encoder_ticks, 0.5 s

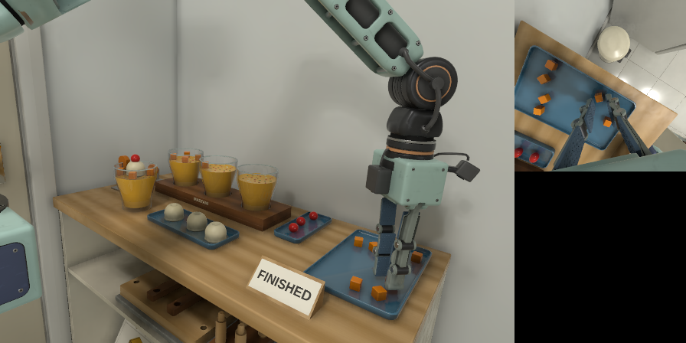R joints 21 50 -23 85 23 50 -7, 495 -335 34, 0 0 -100, -70 -72 0, 26. Torso joints 409. Base. Camera -2 -445 298, 77 59 -25, 62 -78 6
2283,2614,1784,3010,2311,2620,1965,26,409,0,0,2048

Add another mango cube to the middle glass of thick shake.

2283,2613,1784,3010,2311,2620,1965,13,409,0,0,2048
